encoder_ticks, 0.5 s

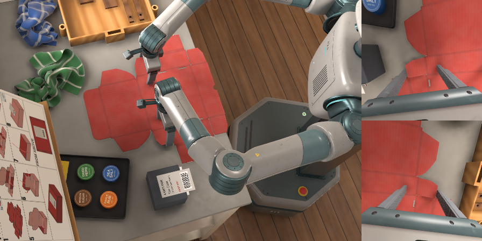R joints 91 6 -94 65 -94 91 -145, 724 -15 26, 5 -11 -99, 38 -91 13, 101. L joints 103 33 -113 96 -81 81 -98, 624 219 25, -6 12 -99, 39 -91 -13, 103. Torso joints 583. Base. Camera 672 849 1616, -6 -39 -92, -99 -11 11
3083,2121,979,2783,982,3080,403,101,3224,2427,767,3137,1127,2974,938,103,583,0,0,2048

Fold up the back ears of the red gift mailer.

3052,2163,1025,2771,1031,3041,348,99,3201,2505,796,3190,1102,2885,922,100,583,0,0,2048
